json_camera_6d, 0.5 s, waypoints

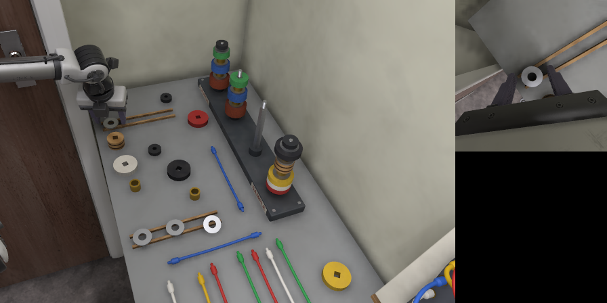R -314 -88 1035, -8 45 89, 100 3 8, 57. Base. Camera 1555, 8 -67 -74
{"arm": {"position": [-0.314, -0.088, 1.035], "rotation": [-0.013, -0.892, 0.451, 0.997, 0.025, 0.078], "gripper": 0.057}, "base": [0.000, 0.000, 0.000]}

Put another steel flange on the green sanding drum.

{"arm": {"position": [-0.314, -0.086, 1.036], "rotation": [-0.013, -0.893, 0.450, 0.997, 0.025, 0.078], "gripper": 0.028}, "base": [0.000, 0.000, 0.000]}
